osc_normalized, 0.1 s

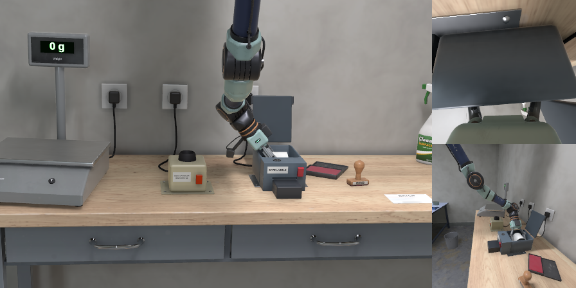R 441 -174 45, 4 -64 -76, 100 0 5, 71. Base. Camera -1479 240 610, 96 -11 -25, -11 -99 3

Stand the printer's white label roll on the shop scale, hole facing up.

[0.000, 0.001, 0.088, 0.000, 0.000, 0.000, -0.22, 0.000, 0.000, 0.000]
